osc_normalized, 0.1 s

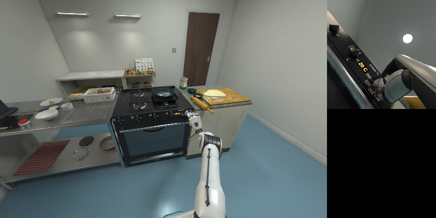R 875 -293 818, 100 -1 -1, 1 32 95, 19, tips 21 39 177, 21 94 179, 9 64 89, -14 61 79, -31 59 73. Base. Head -12 32. Camera 30 136 1452, 83 -18 -53, -21 -98 0

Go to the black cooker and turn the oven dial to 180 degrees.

[0.000, 0.000, 0.000, 0.000, 0.000, 0.000, 0.67, 0.000, -0.014, 0.000, 0.000, 0.017, 0.000, 0.000, -0.004, 0.006, 0.000, 0.000, 0.000, -0.002, -0.003, 0.006, 0.000, 0.000, 0.000, 0.000, 0.000]
